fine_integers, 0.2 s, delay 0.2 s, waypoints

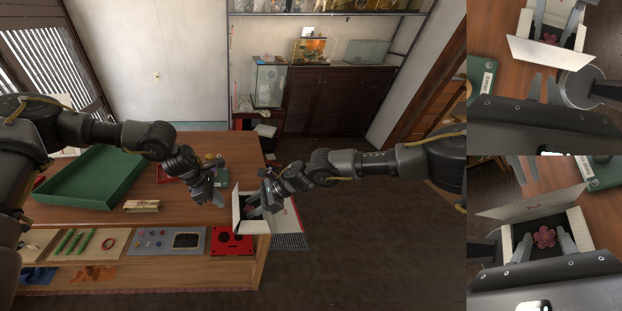R 518 20 25, -11 66 -74, 99 16 0, 50. L 497 120 64, 10 -49 -87, -98 -19 0, 13. Base. Camera 135 15 554, 78 13 -62, 17 -99 0
51835,1995,2466,-16249,-19140,-6228,4973,49738,11999,6395,21242,-17553,5672,1287,0,0,0

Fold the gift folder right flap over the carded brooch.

51765,1993,2728,-16282,-19043,-6091,3583,49742,12036,6396,21155,-17539,5738,1287,24,-2,-3
